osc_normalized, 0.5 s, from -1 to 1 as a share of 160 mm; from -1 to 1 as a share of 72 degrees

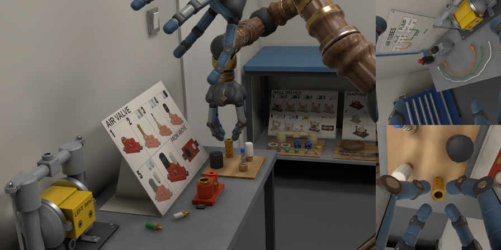R 549 -101 93, 0 0 -100, 65 -76 0, 41, tips 0 -31 179, 30 0 179, 0 30 179, -30 0 179. L 647 462 506, 74 28 -61, 2 -92 -40, 195, tips 0 110 179, 110 0 179, 0 -110 179, -110 0 179. Camera 549 1585 705, 7 -94 -32, -100 -5 -7

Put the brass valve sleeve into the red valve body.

[-0.002, 0.003, -0.084, 0.000, 0.000, 0.000, 0.57, 0.000, 0.000, 0.000, 0.000, 0.000, 0.000, 0.000, 0.000, 0.000, 0.000, 0.000, 0.000, 0.000, 0.000, 0.000, 0.000, 0.000, 0.000, -1.00, 0.000, 0.000, 0.000, 0.000, 0.000, 0.000, 0.000, 0.000, 0.000, 0.000, 0.000, 0.000]
